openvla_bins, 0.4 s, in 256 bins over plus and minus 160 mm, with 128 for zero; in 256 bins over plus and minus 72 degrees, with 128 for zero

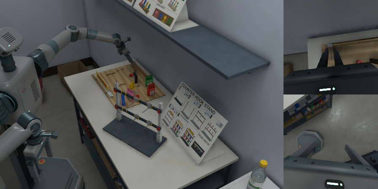R -428 317 1223, 0 80 60, -12 59 -80, 128. L -88 -276 2334, 42 57 70, 48 52 -71, 20. Base. Camera 1999, 0 -80 -60

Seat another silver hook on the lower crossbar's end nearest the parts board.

128 128 128 128 128 128 255 128 142 139 128 129 127 41 128 128 128
